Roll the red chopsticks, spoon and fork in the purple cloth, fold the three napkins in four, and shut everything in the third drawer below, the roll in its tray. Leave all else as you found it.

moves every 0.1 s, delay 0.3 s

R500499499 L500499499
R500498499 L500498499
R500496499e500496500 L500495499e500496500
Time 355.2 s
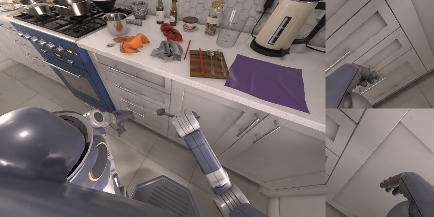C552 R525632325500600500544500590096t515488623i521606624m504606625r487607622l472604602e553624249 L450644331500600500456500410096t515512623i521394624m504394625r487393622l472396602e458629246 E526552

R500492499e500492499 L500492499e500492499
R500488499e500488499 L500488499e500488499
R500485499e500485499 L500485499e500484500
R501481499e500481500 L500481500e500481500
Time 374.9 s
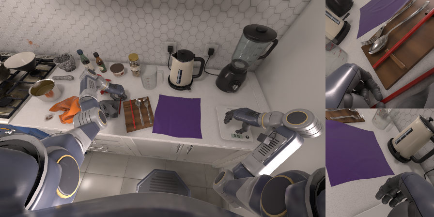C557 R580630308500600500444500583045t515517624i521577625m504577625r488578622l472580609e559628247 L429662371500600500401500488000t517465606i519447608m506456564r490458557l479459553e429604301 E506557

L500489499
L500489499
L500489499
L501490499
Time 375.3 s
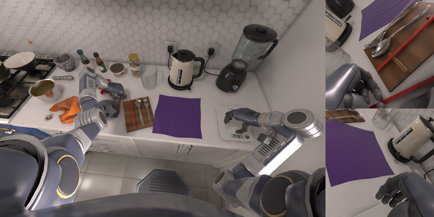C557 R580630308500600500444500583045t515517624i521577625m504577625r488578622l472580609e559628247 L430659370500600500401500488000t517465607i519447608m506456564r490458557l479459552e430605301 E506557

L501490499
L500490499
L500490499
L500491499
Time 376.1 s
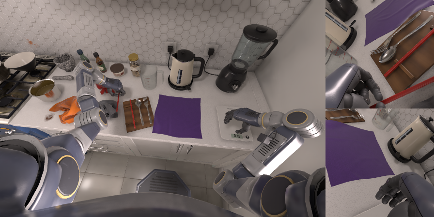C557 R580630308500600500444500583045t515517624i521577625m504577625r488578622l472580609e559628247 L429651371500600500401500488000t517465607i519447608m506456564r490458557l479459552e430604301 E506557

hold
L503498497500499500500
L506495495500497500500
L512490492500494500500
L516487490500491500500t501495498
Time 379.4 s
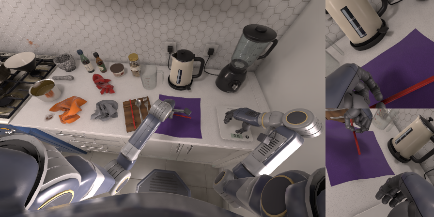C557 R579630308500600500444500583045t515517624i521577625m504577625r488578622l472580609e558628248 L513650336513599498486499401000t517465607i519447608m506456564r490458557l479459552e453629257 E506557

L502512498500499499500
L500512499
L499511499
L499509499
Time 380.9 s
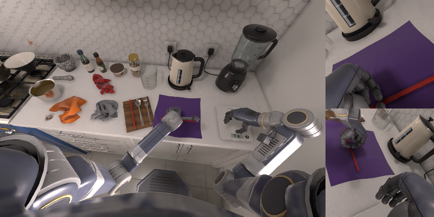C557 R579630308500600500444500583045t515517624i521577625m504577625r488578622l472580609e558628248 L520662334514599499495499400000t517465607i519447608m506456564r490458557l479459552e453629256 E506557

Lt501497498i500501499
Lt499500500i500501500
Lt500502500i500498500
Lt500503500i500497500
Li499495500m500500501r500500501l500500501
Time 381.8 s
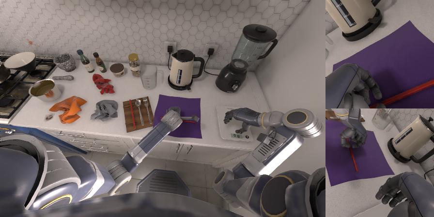C557 R579630308500600500444500583045t515517624i521577625m504577625r488578622l472580609e558628248 L520662334514599499495499400003t517467607i519443608m506456565r490458558l478459553e453629256 E506557

Lt500502500m500500502r500500502
Lm500500502r500500502l500500502
Lm500499503
L499499499t500502500i500499499r500500502
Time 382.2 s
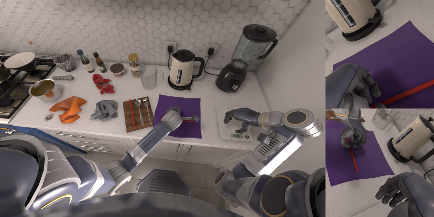C557 R579630308500600500444500583045t515517624i521577625m504577625r488578622l472580609e558628248 L520662334514599499495499400005t518468606i518438608m506458571r490458563l479462557e453629256 E506557

L499497499r500501501l500500501
L498492499t500503500i499498500
L496483499r500501501l500499501
L495475499t499502500i499497500
L495471499500499500500i500498500
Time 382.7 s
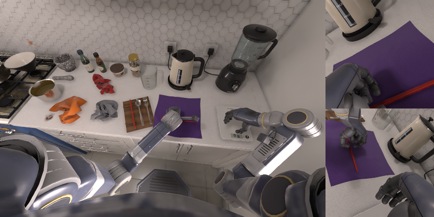C557 R579630308500600500444500583045t515517624i521577625m504577625r488578622l472580609e558628248 L520662334514599499495499400008t518470606i518436607m506457574r490459565l479461558e453629256 E506557

L495474500t500501500
L496480500
L497488499
hold
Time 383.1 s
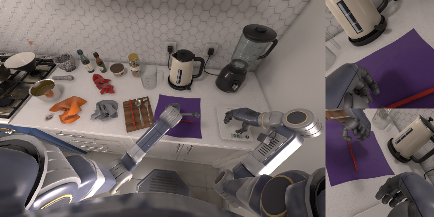C557 R579630308500600500444500583045t515517624i521577625m504577625r488578622l472580609e558628248 L518652334514599499495500400012t517472606i517434608m506457575r490460566l478461559e454628258 E506557

L499499499
hold
hold
Lt500501501i500499502
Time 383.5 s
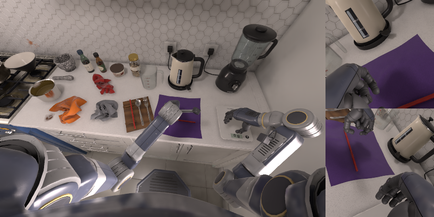C557 R579630308500600500444500583045t515517624i521577625m504577625r488578622l472580609e558628248 L517647334514599499496499400012t517472606i518433608m506457575r490460566l479461559e455628259 E506557

Lt501507509i499491511m499499511
Lt501520517i501476517m498485535
Lt501530516i503469513m499463546
Lt498531507i506474504m501443536
Li506486500m502454516
Lt497510498i504494499m501472502
hold
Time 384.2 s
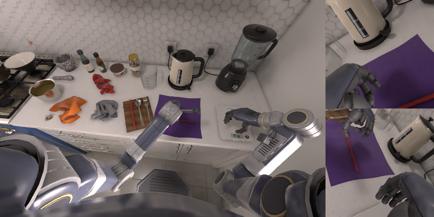C557 R579630308500600500444500583045t515517624i521577625m504577625r488578622l472580609e558628248 L517647334514599499496499400051t519492623i518409625m505443610r490460566l478461559e456628259 E506557

hold
hold
hold
hold
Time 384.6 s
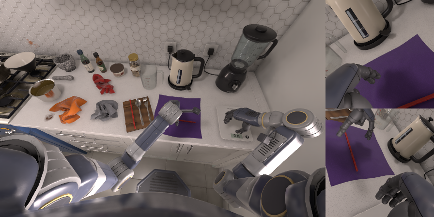C557 R579630308500600500444500583045t515517624i521577625m504577625r488578622l472580609e558628248 L517647334514599499496499400096t515512623i524395624m506395625r490460566l478461559e455628259 E506557

L497499499500502500500t500497501i500502501m500503500
L493498500501504501500t500495501i500505501m500504500
L488498501501506501500t500492502m500501500
L485498501501508501500t500490502i500505501m500502500r500500497l500500498
L481497501501510501500t500498500i500501500m500501500r499500500l501500500
L478496502501512501500t500496501i500502501m500503501r500500499l501500500
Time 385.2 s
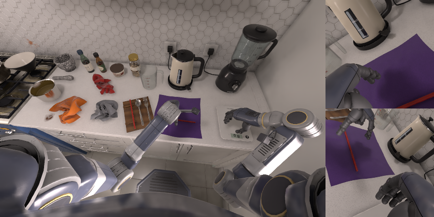C557 R579630308500600500444500583045t515517624i521577625m504577625r488578622l472580609e558628248 L516646334513599499493500400096t515510624i524397625m506396625r490460566l479461559e455628259 E506557

L476496502501513501500t500500499i500502500m500503500r500500502l500500501
L476497502501513501500t500497500i500504500m500505500
L477497502501513501500i500502499
L478497502501513502500t499497500i500503500m500505500
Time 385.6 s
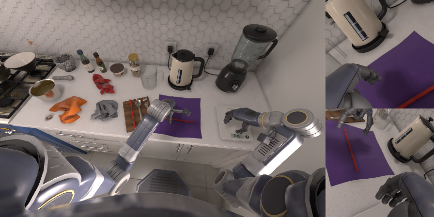C557 R579630308500600500444500583045t515517624i521577625m504577625r488578622l472580609e558628248 L509645335512599498478501402089t515503625i524401626m506398625r490460565l479461559e452629256 E506557

L477497502501513502500t499497500i500504500m500505500
L477497502501513502500t500497500i500504500m500505500
L477496502501513501500t500497500i500503500m500505500
L477496502501513501500i500504500m500505500
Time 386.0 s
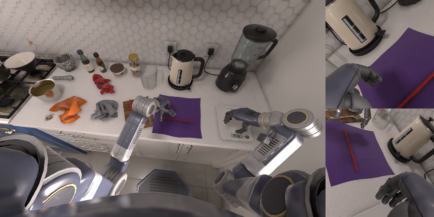C557 R579630308500600500444500583045t515517624i521577625m504577625r488578622l472580609e558628248 L499644336509600498460502409081t515500625i524405626m506403625r490460566l478461559e450629253 E506557

L477497502501512502500t500497500i500504500m500505500
L478497502501512502500t500494500i500504500m500505500
L478497501501513502500t500497500i500504500m500505500
L477497502501513502500t500494500i500504500m500505500
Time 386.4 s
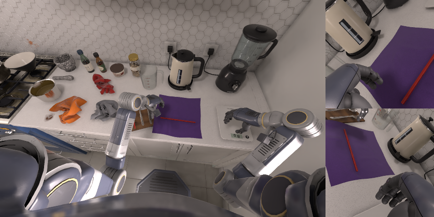C557 R579630308500600500444500583045t515517624i521577625m504577625r488578622l472580609e558628248 L489643338507600498442502418072t515497625i524410626m506410625r490460566l478461559e449629254 E506557

L477497502501513501500t500498500i500504500m500505500
L477496502501513501500t500494500i500504500m500505500
L477496502501513502500t500497500i500504500m500505500
L477497502501512502500t500494500i500505500m501505500
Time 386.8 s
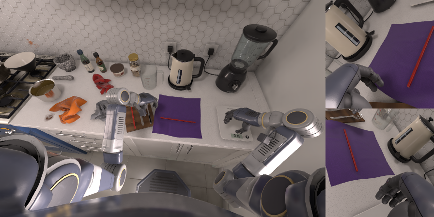C557 R579630308500600500444500583045t515517624i521577625m504577625r488578622l472580609e558628248 L479642339503600498428501431061t515492625i524415626m506416625r490460566l478461559e450629258 E506557

L478498501501512501500t500497500i500505500m501505500
L480500501501511501500t500496500i500505500m500505500
L482502501500509501500t500496500i500506500
L484504501500508501500t500496500i500506500m500504500
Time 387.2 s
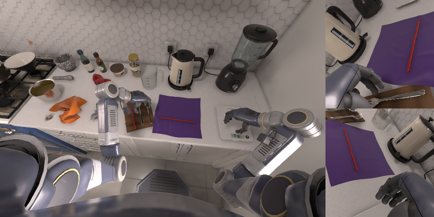C557 R580630308500600500444500583045t515517624i521577625m504577625r488578622l472580609e558628248 L469640340501600500416501446050t515487625i524420626m506423625r490460566l478461559e449628264 E506557

L485506501500507501500t500495500i500505500m500503500
L486508502500507500500t500495500i500505500m500505500
L487508501500506500500t500494500
L487508501500506500500t500497499m500501499
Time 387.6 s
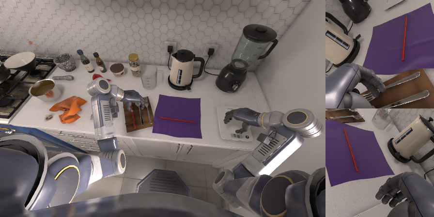C557 R580630308500600500444500583045t515517624i521577625m504577625r488578622l472580609e558628248 L461641341500600500409500459039t515482625i524427626m506428625r490460566l478461559e448627268 E506557

L488507501500506500500t500493498i500504499m500503499r500500498l501500499
L490506500500504500500t500498500i500501500m500501500r500501500l501500500
L493504500500503500500m500500501r500500501
L496502500r500500501
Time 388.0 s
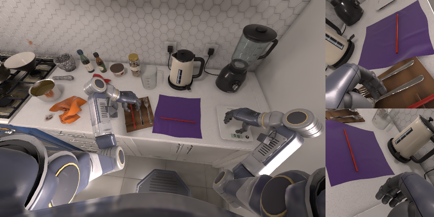C557 R580630308500600500444500583045t515517624i521577625m504577625r488578622l472580609e558628248 L455645342500600500405500468028t515476625i524432626m506432625r490460566l478461559e447626271 E506557

Li500499500
L499500499
hold
hold
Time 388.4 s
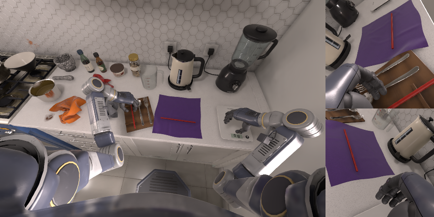C557 R580630308500600500444500583045t515517624i521577625m504577625r488578622l472580609e558628248 L452647343500600500404500473026t515474625i524433626m506433626r490460566l479461559e446625273 E506557

L500501499500501500500t500499500i500501500m500501500
L500504499t500498500
L500509499t500494499i500503499m500503499r500500499l500500499
L500513498t500499500i500501500m500501500l500501500
L501514498t500496499i500503500m500503499
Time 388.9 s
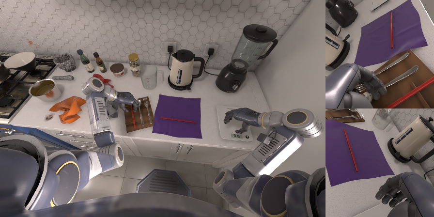C557 R580630308500600500444500583045t515517624i521577625m504577625r488578622l472580609e558628248 L452648343500600500404500473025t515473625i524433626m506433626r490460566l479461559e446625273 E506557

L501513498t500501500i500501500m500501500r500500501l500500501
L500510499501500501500
L500506499
L500503499
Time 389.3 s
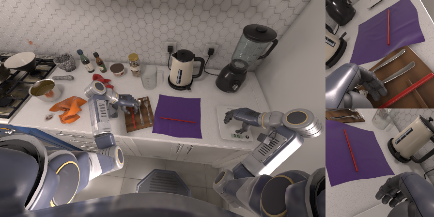C557 R580630308500600500444500583045t515517624i521577625m504577625r488578622l472580609e558628248 L452654342500600500404500474018t515469624i524436625m506436625r490460566l479461559e446626270 E506557

hold
hold
hold
Lt500496500i500504500m500505500
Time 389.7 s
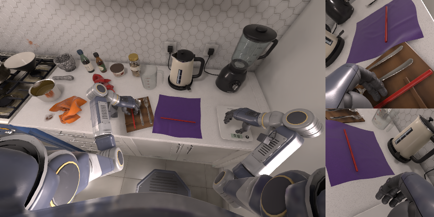C557 R580630308500600500444500583045t515517624i521577625m504577625r488578622l472580609e558628248 L452656342499600500404499474020t515471624i524436625m506436625r490460567l479461560e446626269 E506557

hold
Lt500496500i500504500m500505500
Lt500496500i500504500m500505500
Lt500496500i500504500m500505500
Lt500496500i500504500m500505500
Lt500496500i500505500m500505500
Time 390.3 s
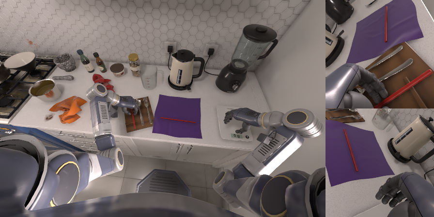C557 R580630308500600500444500583045t515517624i521577625m504577625r488578622l472580609e558628248 L452656342499600500404499474012t515467624i524440625m506441625r490460567l479461560e446626269 E506557

Lt500501500i500505500m500500499
Lt500497499i500501500m500502499r500500499
Lt501491497i499501499m500503498r500500498l500500498
Lt501486496i499503498m499506498r500500497
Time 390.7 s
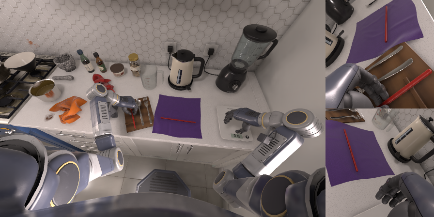C557 R580630308500600500444500583045t515517624i521577625m504577625r488578622l472580609e558628248 L452656342499600500404499474005t515464625i524444626m506445626r490460567l479461560e446626269 E506557

Lt501487496i499504498r500500497l501500497
Li499505498m499507497r500500497
Lr500500497l501499497
Lr500500497
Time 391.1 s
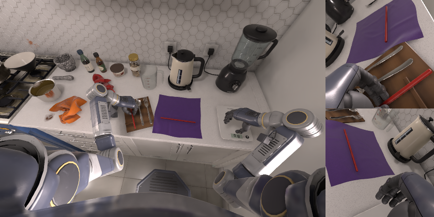C557 R580630308500600500444500583045t515517624i521577625m504577625r488578622l472580609e558628248 L452656342499600500404499474004t515463624i524444625m506445625r490460565l479461558e446626269 E506557

Lr500500497l500500498
Lr500500497l500500498
hold
Lr500499498l500499498
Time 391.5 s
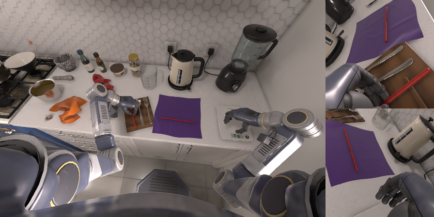C557 R580630308500600500444500583045t515517624i521577625m504577625r488578622l472580609e558628248 L452656342499600500404499474003t515463624i524444625m506446626r491460561l479460555e446626269 E506557

L500498499
L500496499
L500493499r499499499l500499499
L499490499
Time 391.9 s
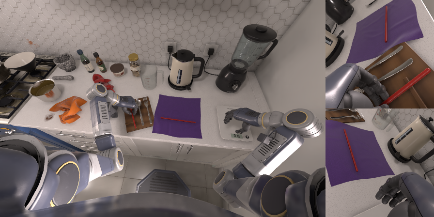C557 R580630308500600500444500583045t515517624i521577625m504577625r488578622l472580609e558628248 L452656342499600500404499474003t515463624i524444625m506446625r491460558l479460552e446626269 E506557

L499488500
L500487500t500489496r500499499
L500488499e503498506
L500488499
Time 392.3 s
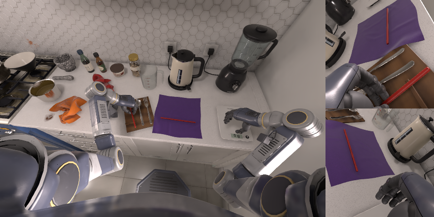C557 R580630308500600500444500583045t515517624i521577625m504577625r488578622l472580609e558628248 L452653342499600500404499473003t515463624i524444625m506446626r490459557l478458551e446626270 E506557

L500489499
L500492499
L500495499
hold
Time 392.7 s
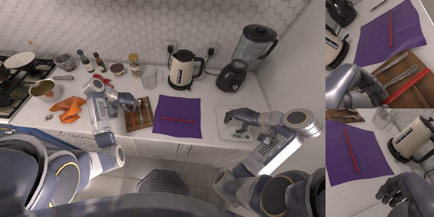C557 R580630308500600500444500583045t515517624i521577625m504577625r488578622l472580609e558628248 L452647342499600501404499473003t515463624i524445625m506446625r490458556l478458551e446625272 E506557

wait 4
L500500498
hold
hold
hold
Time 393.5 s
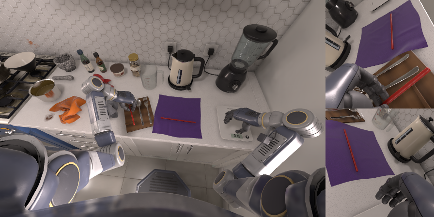C557 R580630308500600500444500583045t515517624i521577625m504577625r488578622l472580609e558628248 L452646342499600500404499474003t515463624i524445625m506446625r490458556l478458551e446625273 E506557

L502499499500499500500
L505499498500497500500
L509498497500493499500
L513497496500490499500
L517497495500488500500
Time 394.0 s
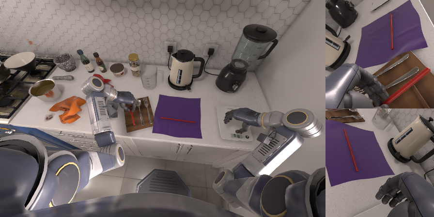C557 R580630308500600500444500583045t515517624i521577625m504577625r488578622l472580609e558628248 L453646342499600500404499473003t515463624i524445625m506446625r490458556l478458551e447625273 E506557

L519497494500487500500
L520497494500486500500
L520496494500486500500
L520496494501486499500
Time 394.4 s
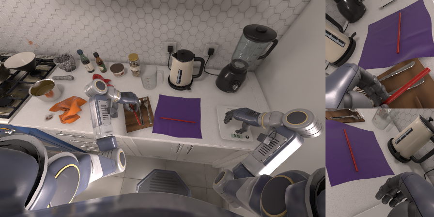C557 R580630308500600500444500583045t515517624i521577625m504577625r488578622l472580609e558628248 L458645341500600500408500460003t515463624i524445625m506446625r490458556l478458551e448627268 E506557

L520497494501486499500
L520497494500486500500
L520497494500486500500
L523498494500486500500
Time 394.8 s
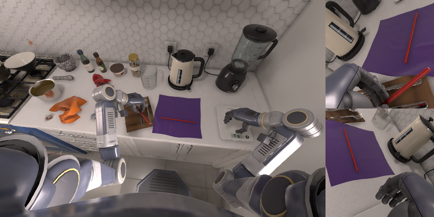C557 R579630308500600500444500583045t515517624i521577625m504577625r488578622l472580609e558628248 L467644339500600500419500442003t515463624i524445625m506446625r490458556l478458551e449628259 E506557

L525499493500486500500
L529501492500487500500
L532503491500487499500
L535503491500487499500
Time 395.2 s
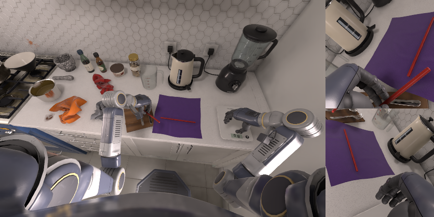C557 R580630308500600500444500583045t515517624i521577625m504577625r488578622l472580609e558628248 L476643337500600500433500426003t515463624i524445625m506446625r490458556l478458551e449629253 E506557

L537504491500487500500
L538505491500487500500t500490497i498506498m500507496r500499500
L537505491500487500500
L537505491500487500500
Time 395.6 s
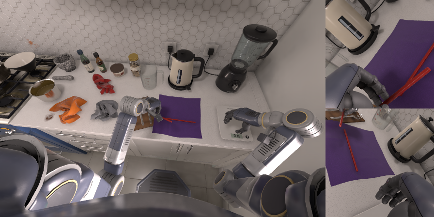C557 R579630308500600500444500583045t515517624i521577625m504577625r488578622l472580609e558628248 L490644333500600500449500414003t515463624i524445625m506446625r490458556l478458551e448629250 E506557

L536505491500488499500
L532506492501489499500
L527508492500491500500
L519510494500493500500
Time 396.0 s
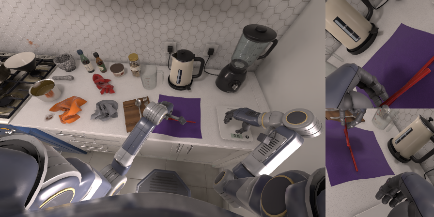C557 R579630308500600500444500583045t515517624i521577625m504577625r488578622l472580609e558628248 L509647329500600500468500405003t515464624i523445625m506447625r490457556l478458551e451629255 E506557

L512511497500496499500
L506513498
L502513498
L500513499500500500500
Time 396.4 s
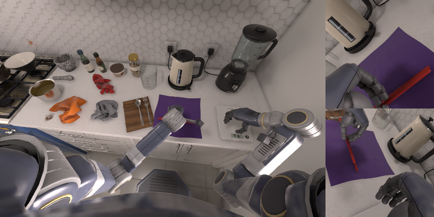C557 R579630308500600500444500583045t515517624i521577625m504577625r488578622l472580609e558628248 L519650327500600500480500402003t515464624i523445625m506447625r490457556l478458551e454628258 E506557

L500511499
L500508499
L500504499
hold
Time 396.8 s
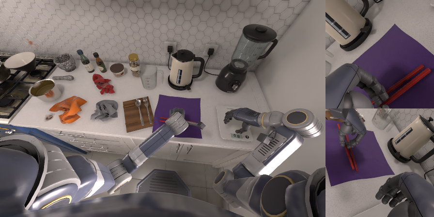C557 R579630308500600500444500583045t515517624i521577625m504577625r488578622l472580609e558628248 L521656327500600500481500402003t515464624i523445625m506447625r490457556l478458551e454629257 E506557

L499500499
hold
hold
hold
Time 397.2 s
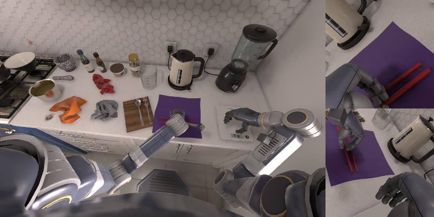C557 R579630308500600500444500583045t515517624i521577625m504577625r488578622l472580609e558628248 L521658327500600500481500402003t515464624i523445625m506447625r490457556l478458551e453629257 E506557

hold
L499499500
L498499500
Lt499488496i500504498m500506497
L499499499
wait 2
Lt500494499i499502500m499503499
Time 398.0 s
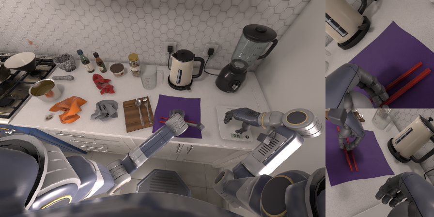C557 R579630308500600500444500583045t515517624i521577625m504577625r488578622l472580609e558628248 L521658327500600500481500402003t515464624i523445625m507446625r490457556l478458551e453629257 E506557

Lt500501500i499500500m499500500
Lt500502500i500499500m500499500
Li500498500m501498500
hold
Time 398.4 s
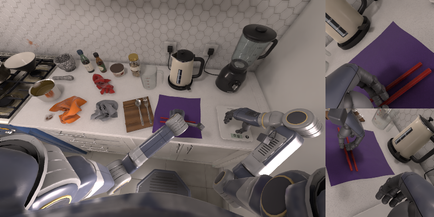C557 R579630308500600500444500583045t515517624i521577625m504577625r488578622l472580609e558628248 L521658327500600500481500402004t515464625i523445625m507446625r490457556l478458551e453629257 E506557

Li500499500
Lt500502500i500498500m500496500r500501502l500501501
Li500497500m499496500r500502504l500502504
Lt500501500m499496500r500501503l500501503
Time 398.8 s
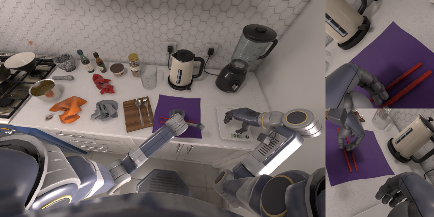C557 R579630308500600500444500583045t515517624i521577625m504577625r488578622l472580609e558628248 L521658327500600500481500402008t515466624i523443625m507444625r490457556l478458551e453629257 E506557

Lr500501506l501501505
L499498499i501499500
L499495499r500501505l501501504
L499491499i500499500r500500502l500500502
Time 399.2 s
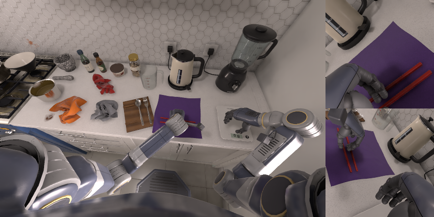C557 R579630308500600500444500583045t515517624i521577625m504577625r488578622l472580609e558628248 L521658327500600500481500402013t514467624i523440625m506440625r490459560l478460554e453629257 E506557

L499488499r500500502l500500502
L499487499l500500501
L499490499
L499493499
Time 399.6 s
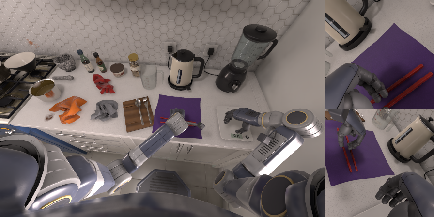C557 R579630308500600500444500583045t515517624i521577625m504577625r488578622l472580609e558628248 L521655327500600500481500402013t515467624i524439625m506439625r490460565l479461559e454629257 E506557

hold
hold
hold
L497496500500501500500t500503500i500497500m500497500
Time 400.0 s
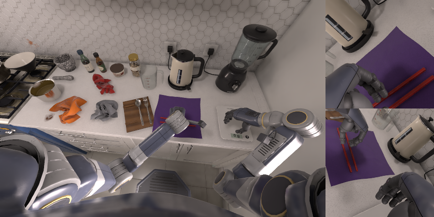C557 R579630308500600500444500583045t515517624i521577625m504577625r488578622l472580609e558628248 L521652327500600500481500402013t515467624i523439625m506439625r490460566l479461560e455628258 E506557

L494491501500502500500t500504500m500496500
L488486503500505500500i500497500
L483483504500508500500
L477484506500511500500
L472487508500514500500t501501500i500499500m500499500
